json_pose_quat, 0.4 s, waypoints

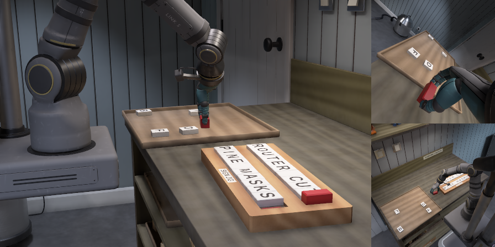R 412 91 81, 0 1 -100, 17 98 1, 42, tips 13 11 104, 18 66 105, 3 66 105. Base. Camera 91 -1162 369, 21 95 -23, 98 -22 -3
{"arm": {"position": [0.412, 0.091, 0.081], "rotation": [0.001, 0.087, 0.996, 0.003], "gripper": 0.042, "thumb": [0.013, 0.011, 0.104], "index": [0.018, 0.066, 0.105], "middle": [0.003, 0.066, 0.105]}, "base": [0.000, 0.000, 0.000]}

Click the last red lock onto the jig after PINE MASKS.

{"arm": {"position": [0.439, -0.080, 0.082], "rotation": [0.003, 0.346, 0.938, 0.000], "gripper": 0.027, "thumb": [0.014, 0.025, 0.103], "index": [0.017, 0.058, 0.104], "middle": [0.003, 0.060, 0.104]}}
